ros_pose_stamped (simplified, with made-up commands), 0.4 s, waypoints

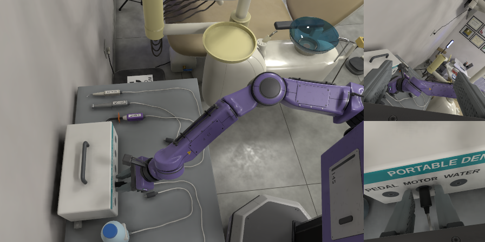R 725 52 62, 70 25 -67, 33 -94 0, 32. L 487 250 409, 65 -76 -7, -66 -61 44, 94. Camera 501 264 931, 9 -48 -87, -97 -22 2
right_pose: {position: {x: 0.7253, y: 0.0522, z: 0.0616}, orientation: {x: -0.900, y: -0.151, z: -0.403, w: 0.069}}
right_gripper: {position: 0.0319}
left_pose: {position: {x: 0.4870, y: 0.2503, z: 0.4094}, orientation: {x: 0.716, y: -0.149, z: 0.539, w: 0.417}}
left_gripper: {position: 0.0940}

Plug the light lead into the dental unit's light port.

right_pose: {position: {x: 0.6300, y: -0.0644, z: 0.0718}, orientation: {x: -0.907, y: -0.105, z: -0.405, w: 0.047}}
left_pose: {position: {x: 0.4871, y: 0.2503, z: 0.4094}, orientation: {x: 0.716, y: -0.149, z: 0.539, w: 0.417}}
